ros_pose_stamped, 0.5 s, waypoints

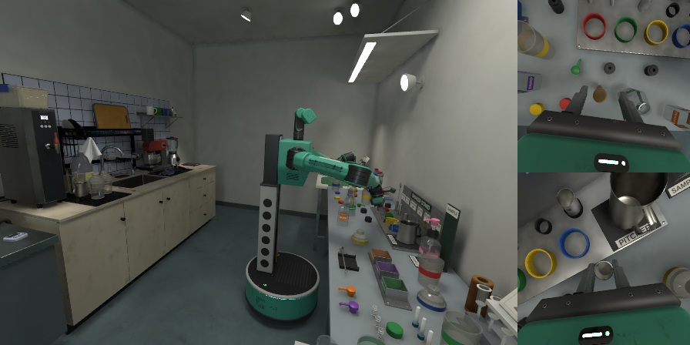R 608 -182 108, 36 -12 -92, -33 -94 -1, 32. L 485 176 202, 34 -3 -94, -10 -99 0, 60. Base. Camera 230 -1623 605, -26 94 -20, 96 27 4
right_pose: {position: {x: 0.6077, y: -0.1822, z: 0.1076}, orientation: {x: 0.967, y: -0.165, z: 0.194, w: 0.030}}
right_gripper: {position: 0.0320}
left_pose: {position: {x: 0.4847, y: 0.1759, z: 0.2017}, orientation: {x: 0.984, y: -0.051, z: 0.173, w: 0.007}}
left_gripper: {position: 0.0604}
base: {forward: 0.0000, left: 0.0000, turn_left: 0.000}

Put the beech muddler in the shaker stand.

right_pose: {position: {x: 0.6846, y: -0.0874, z: 0.0976}, orientation: {x: 0.978, y: -0.058, z: 0.200, w: 0.007}}
right_gripper: {position: 0.0269}
left_pose: {position: {x: 0.4843, y: 0.1757, z: 0.2023}, orientation: {x: 0.984, y: -0.051, z: 0.172, w: 0.007}}
base: {forward: 0.0001, left: 0.0001, turn_left: 0.000}
